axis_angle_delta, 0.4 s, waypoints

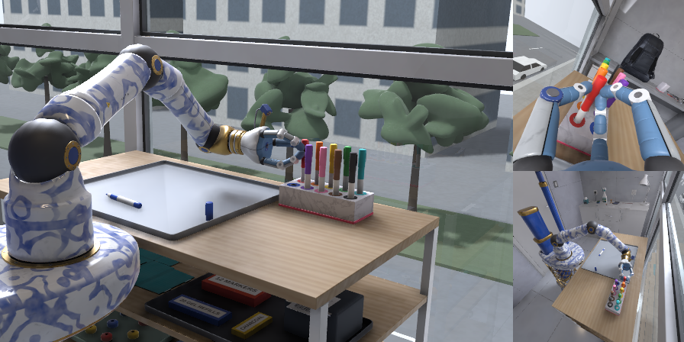R 671 -20 907, 30 -95 0, -95 -30 -5, 8, tips 0 -18 146, 8 6 142, -4 7 143. Base. Camera -383 -937 1222, 68 69 -25, 71 -70 2

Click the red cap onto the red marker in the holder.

position: 0.0 0.3 0.1; rotation: 0.33 0.93 0.14 1.0; gripper: 0.8; thumb: 0.0 -0.1 0.0; index: 0.1 0.0 0.0; middle: -0.1 0.0 0.0
